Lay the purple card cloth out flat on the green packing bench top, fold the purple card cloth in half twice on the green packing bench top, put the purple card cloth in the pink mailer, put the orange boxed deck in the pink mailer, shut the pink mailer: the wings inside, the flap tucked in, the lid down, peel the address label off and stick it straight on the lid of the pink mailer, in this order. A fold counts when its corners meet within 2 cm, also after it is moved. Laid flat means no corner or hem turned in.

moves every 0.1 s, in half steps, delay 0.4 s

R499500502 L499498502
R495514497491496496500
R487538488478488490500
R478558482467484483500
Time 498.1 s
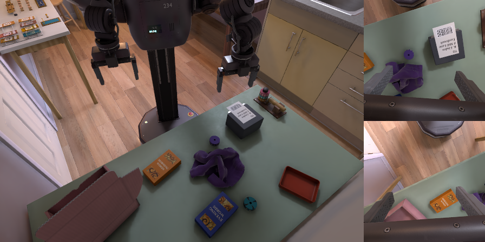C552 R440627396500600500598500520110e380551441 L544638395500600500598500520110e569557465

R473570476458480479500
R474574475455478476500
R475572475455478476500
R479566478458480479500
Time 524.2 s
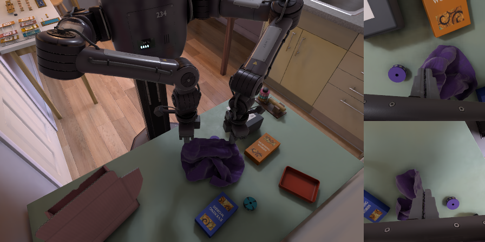C552 R499667357500600500501500600002e430569350 L544684367500600496521496402002e580584425

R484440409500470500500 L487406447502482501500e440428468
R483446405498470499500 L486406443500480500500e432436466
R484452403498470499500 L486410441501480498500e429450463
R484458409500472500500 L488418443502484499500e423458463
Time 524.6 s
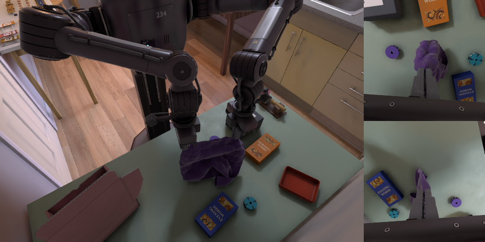C552 R496648336500600501475499597002e426558354 L542659355500600498536498407002e574570421

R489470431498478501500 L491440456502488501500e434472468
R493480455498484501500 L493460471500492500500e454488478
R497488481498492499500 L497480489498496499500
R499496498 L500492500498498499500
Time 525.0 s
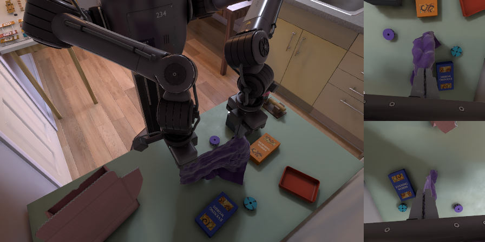C552 R493636315500600501454499589002e430553357 L539639342500600499550499413002e561555415

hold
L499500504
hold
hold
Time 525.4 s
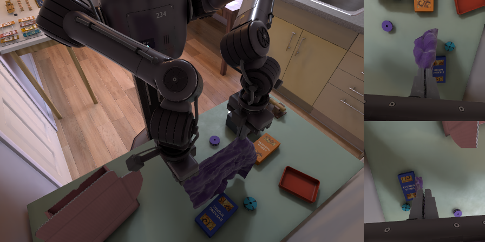C552 R492633306500600501445500584002e437554359 L538632336500600499554499416002e551550411

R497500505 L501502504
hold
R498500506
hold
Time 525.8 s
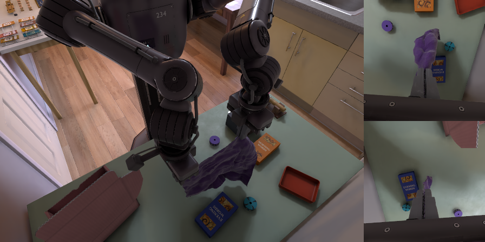C552 R492633306500600500445500584002e437554359 L538632336500600499554499416002e551550411

hold
hold
hold
hold
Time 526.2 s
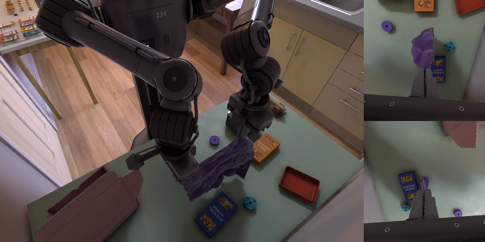C552 R492633306500600500445500584002e437553359 L538632336500600499554499416002e551551411

hold
hold
hold
hold
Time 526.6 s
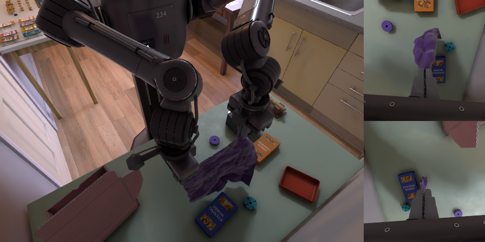C552 R492633306500600500445500584002e437554359 L538632336500600499554499416002e551551411

hold
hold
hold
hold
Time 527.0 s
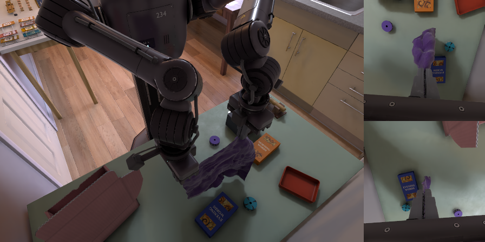C552 R492633306500600500445500584002e437554359 L538632336500600499554499416002e551551411

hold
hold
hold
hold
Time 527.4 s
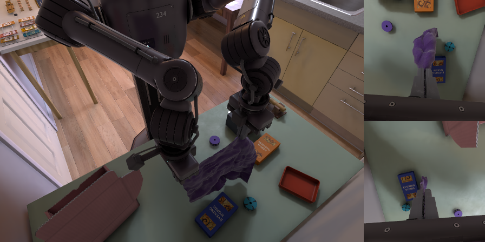C552 R492633306500600500445500584002e437554359 L538632336500600499554499416002e551551411

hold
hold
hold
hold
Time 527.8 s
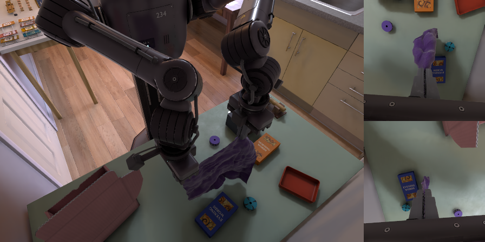C552 R492633306500600500445500584002e437554359 L538632336500600499554499416002e551551411

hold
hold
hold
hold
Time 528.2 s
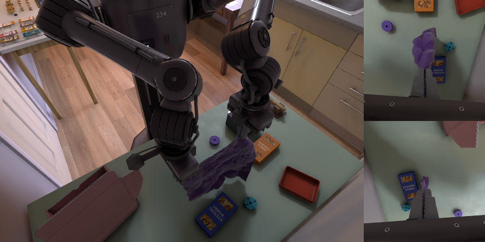C552 R492633306500600500445500584002e437554359 L538632336500600499554499416002e551551411

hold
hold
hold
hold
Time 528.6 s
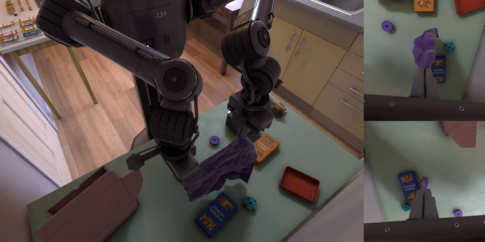C552 R492633306500600500445500584002e437554359 L538632336500600499554499416002e551551411

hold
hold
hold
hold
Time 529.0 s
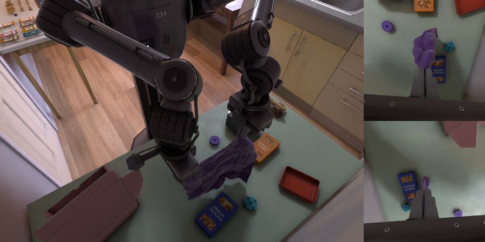C552 R492633306500600500445500584002e437554359 L538632336500600499554499416002e551551411

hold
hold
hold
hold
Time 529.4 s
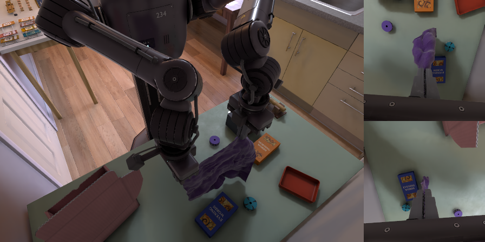C552 R492633306500600500445500584002e437554359 L538632336500600499554499416002e551551411

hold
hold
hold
R490498499 L492496500
R483494495 L481494495
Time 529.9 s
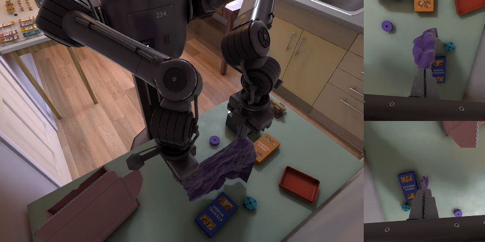C552 R492633306500600500445500584002e437554359 L538632336500600499554499416002e551551411

R471492491 L468492490
R464492489 L458488485e457500476
R467492491 L464490487e457496481
R476494496 L477492492e469498486
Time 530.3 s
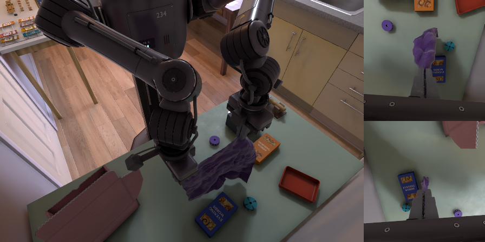C552 R491633305500600500445500584002e436553359 L538632336500600499554499416002e551551411

R490496499 L490496499e484500492
hold
hold
hold
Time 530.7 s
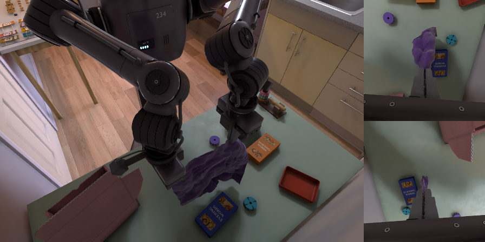C552 R485631303500600500445500584002e432552359 L531630332501600500554499416002e544550408

hold
hold
R497498505
L499496504
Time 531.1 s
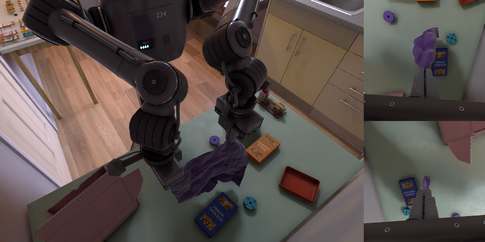C552 R484631302500600500445500584002e432552358 L530630332500600499554499416002e543549408

hold
hold
hold
hold
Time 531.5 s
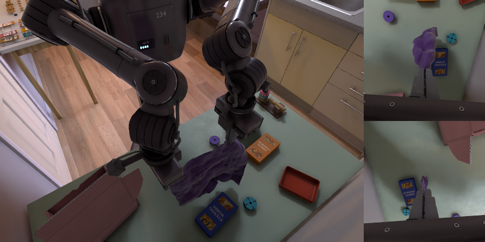C552 R484631302500600500445500584002e431552358 L529630332500600499554499416002e543549408

hold
hold
hold
hold
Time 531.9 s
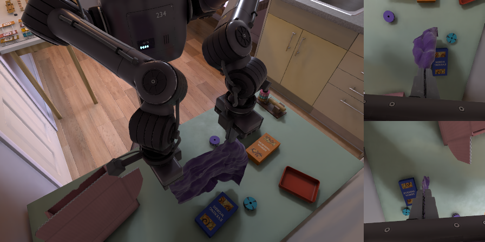C552 R484631302500600500445500584002e431552358 L529629332500600499554499416002e543549408

hold
R499498504
hold
R499502504 L501502502
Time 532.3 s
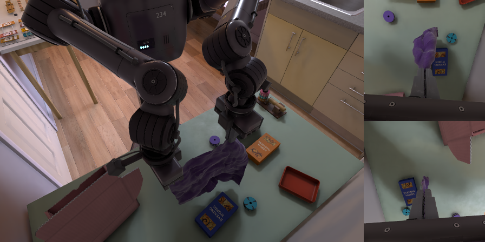C552 R484631302500600500445500584002e431552358 L529629332500600499554499416002e543549408

R499508502 L501510502
R496518507498498501500 L498520508
R489528518495498503500 L491530520498500499500
R478534536493496502500 L480536536
R467534554491494502500 L469538554497500497500
R459534564489492503500 L461538564495498497500
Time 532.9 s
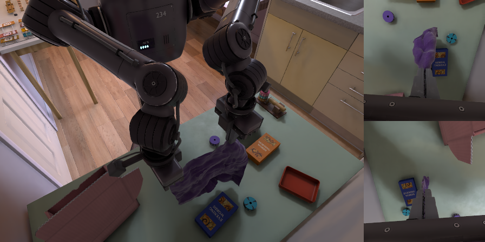C552 R484632302500600500445500584002e432552358 L529631332500600499554499416002e543549407

R458536568486492505500 L458538568495498497500
R458540568487492503500 L460542568495500497500e522508510
R461546564487490501500 L463546563495500497500
R464552561487490501500e463508499 L464550559495500497500
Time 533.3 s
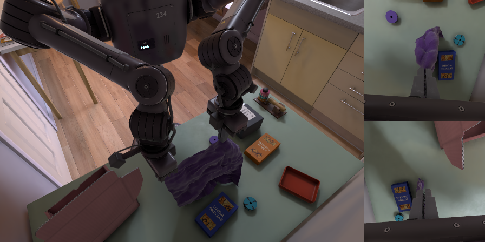C552 R479640311498600494442504581002e421552356 L524639340502600497554496416002e550551410

R465556557489490501500e472512497 L465556555495500497500
R466560553488488499500e466536487 L467562554493500496500
R467564554488486497500e460558479 L467564554491500496500
R468564552488486497500e464560480 L468564552491500496500
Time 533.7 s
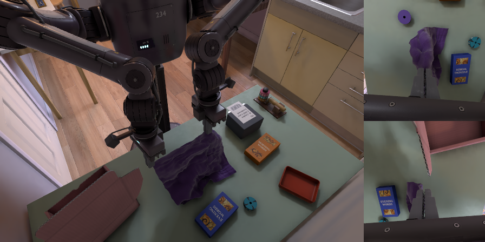C552 R470650325497598483436511576002e407552356 L515649354505600493554491417002e557553413

R467564549488488497500e475552485 L468564550493500494500
R468564550488488497500e479558486 L468564550493500494500
R470562550488488497500e474570487 L470562550491500496500
R474552543488490497500e475566492 L476552543493500496500
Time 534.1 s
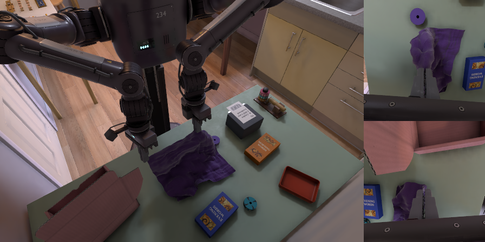C552 R462664337501597474430519568002e398559353 L508663366508599487554484417002e557558410

R482536530492492498500e480548497 L484536531497500497500
R491518518496494499500e488530499 L491520518498500499500
R498506508498498499500 L498506508498500499500
hold
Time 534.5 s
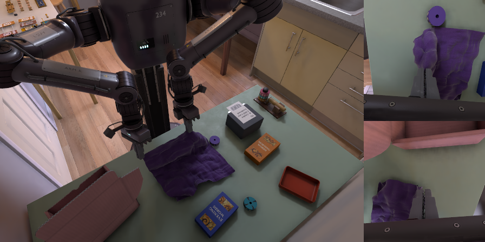C552 R456677346505594467425526561002e392573350 L502676375512598482553478418002e551565403

hold
hold
hold
hold
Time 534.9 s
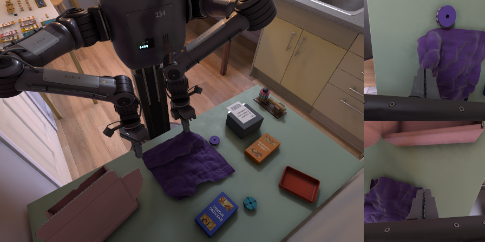C552 R453682350508593463423529556002e389580350 L499682379513597480553476419002e547569400

R503498503 L503500503
L504500501
R504498501
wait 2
R501502511501498498500 L501500511501498498500
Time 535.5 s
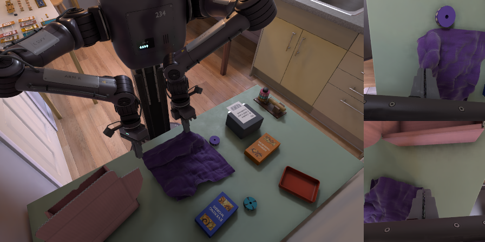C552 R453682350508593463423529556002e389580350 L499682379513597480553476419002e547569400

R503506519503498495500 L503504519502498494500
R505514530507496487500e457526514 L507510531504498491500
R506518539510492484500e437544521 L509514537507496487500
R502520540510492484500 L504518538507496489500
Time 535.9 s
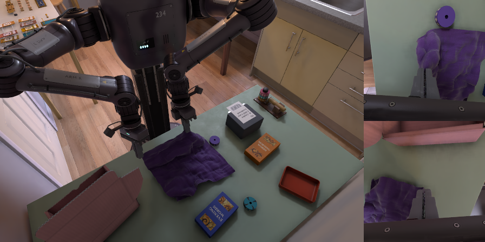C552 R454682350508593463423529556002e390580350 L499682379514597480553476419002e548569400

R499522535508494486500e442534531 L503520536504498491500
R492526525504496491500e449532528 L496524524501500496500
R484526514e460528525 L485526511498500501500
R477526509e462526527 L478526507493500502500
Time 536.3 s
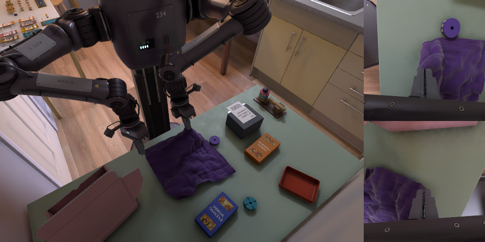C552 R455686357518594470423533555002e381586353 L501684386521596484553475419002e543570397

R472524505e460522533 L474522504492502500500
R469522507e463514532 L470520503492502500500
R472520505 L472520503492500500500
R482516506 L480514505
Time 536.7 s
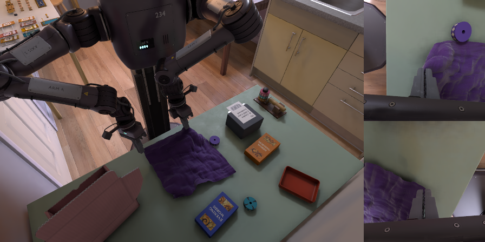C552 R452692361524593473424535554002e370592359 L498690390523596484553474419002e538575395

R491510504 L489508503496500501500
R497504503e492506508
R499500504
L499500502
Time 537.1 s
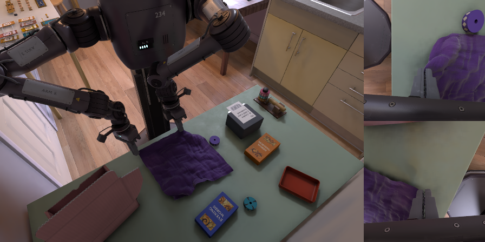C552 R445697361524593473424535554002e362596366 L492695390523595479552469420002e531580392

hold
hold
L501498502
L501500502
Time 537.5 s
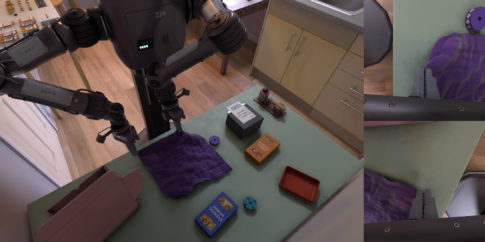C552 R444698362524593473424535554002e360597367 L491696390523595477552469420002e529582391

R501502504 L500506506
R498506506 L498512508
R498508506 L496514507
R497506505500500500530 L496514509500500500530e499524498
R499504504
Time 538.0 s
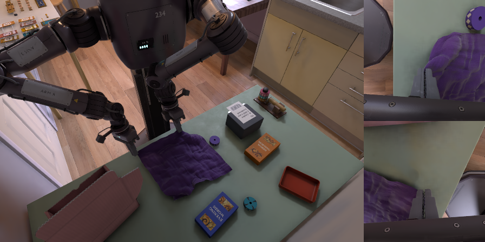C552 R444698362524593473424535554002e360597368 L491696390523595477552469420002e529582391

hold
hold
hold
hold
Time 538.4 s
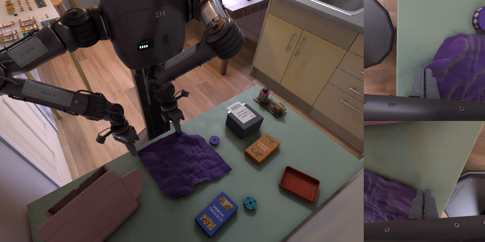C552 R444700362524593473424535554002e360597368 L490699392523595478552469420002e528585391

hold
hold
R499498502
R489494501 L497492510
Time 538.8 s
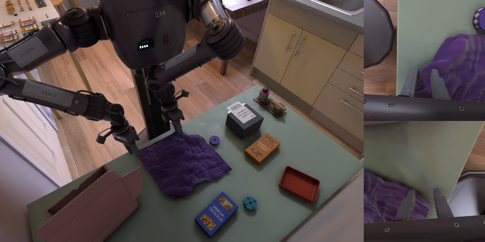C552 R444700362524593473424535554032e360597368 L490699391523595478552469420030e528586391

R482488499e475496526 L498482516
R483470495503504503500e482496520 L505464520501500502500
R494452490509510506500 L516450517506500508500
R527436484514516510500 L542444497509502513500
R557426480517520513503 L564442477512502518503
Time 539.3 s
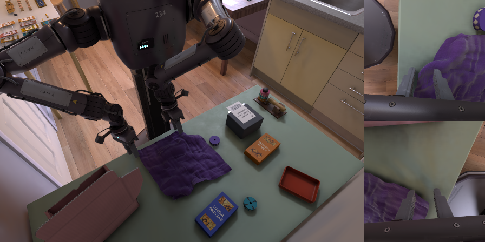C552 R442699362524593473424535554032e359597369 L490698393523595478552469420032e528586391

R573424467519522515500e616458410 L576446462514502518500
R582430455519522513500e621446426 L580454446514502516500
R589442445518520511500e624442443 L580464432513500512500
R593458435516518510500e625440458 L580474424511500507500
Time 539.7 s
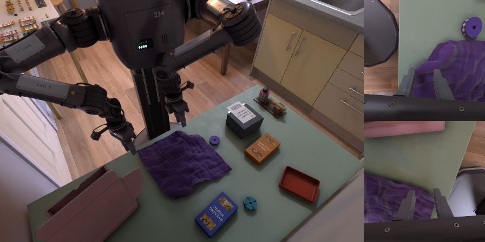C552 R444688360518596479427527563032e361595367 L496687393516597482553476419032e540578394

R591470427513516507500e624440474 L579484417509500506500
R588476424511514507500e615456487 L579490417511502507500
R573494426509510504500e603492492 L574502420509502504500
R552522429507508504500e584518495 L566516422505504503500
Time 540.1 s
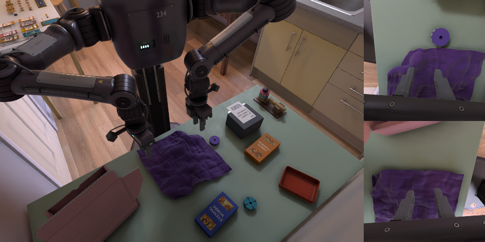C552 R463674348506599491437510577035e386584351 L514678380505600493554491417035e564568411

R526548430505504503500e569532497 L556528428504504501500e485542471
R510564430504502501500 L549534430502504501500
R502558443502500501500 L537532444502506501500
R500542461 L524522463e480540474
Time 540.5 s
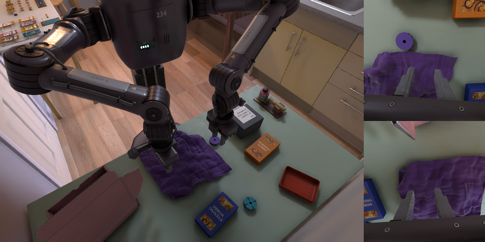C552 R480671334500600499444501583035e411576347 L529677363500600499554499416035e568568414

R499522479 L513510483500502500500e493532488
R497508495
R497500503500500500500 L499498502
hold
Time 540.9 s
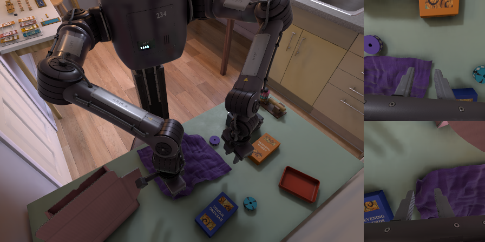C552 R484684317498600503445496584035e424583347 L542684347499600503550503413035e564576408

hold
hold
hold
R497500503 L497498503
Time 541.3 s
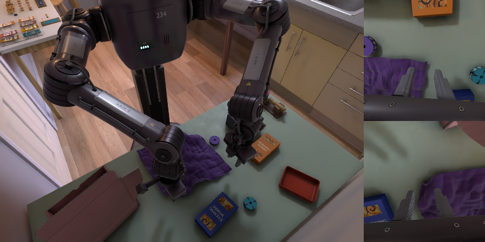C552 R484686316498600503445496583035e426586347 L543685346498600503550503413035e563580407

hold
hold
R499500502 L498500501
R503514503500504500500 L496510499
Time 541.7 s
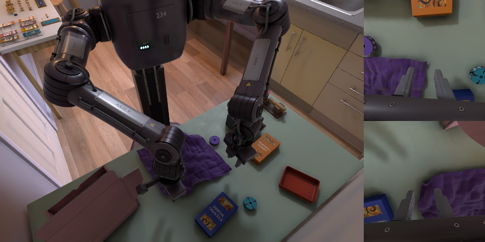C552 R484686316498600503445496583035e426586347 L543685345499600503550503413035e563580407

R507534506500506500500 L492522498
R510560509500508500500 L488544497
R511576507500510500500 L487560495
R507564506 L490560497
R501540504498502499500 L494550498
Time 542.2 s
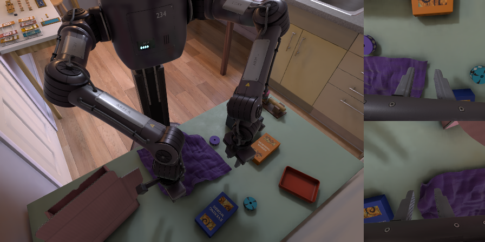C552 R485688316498600503446496584035e427587347 L542686345499600503550503413035e563580406

R499522504 L496536501
R499512504 L497524503
L499514502
R497514503502500501493 L502510501500500500493e496518499
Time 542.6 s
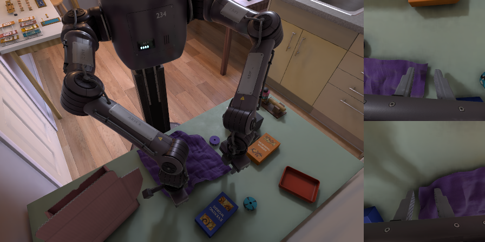C552 R487702317498600504451495587035e432596348 L540698344498600503550503413035e559588403

Le499518502
R497514503502500501487 L502506499500500500487
hold
R497514503502500501481 L500506500500500500494
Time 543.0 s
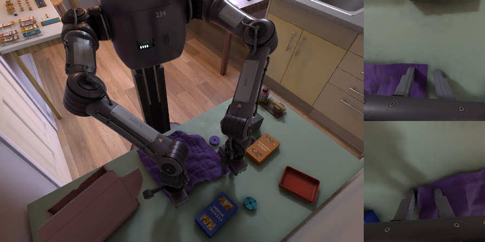C552 R487704317499600502451497587034e433598349 L539704344499600503550503413034e557593402

hold
R498514501500500500491 L501506502500500500492
R498514501500500500491 L501506502500500500492
R497514503 L499506504500500500495
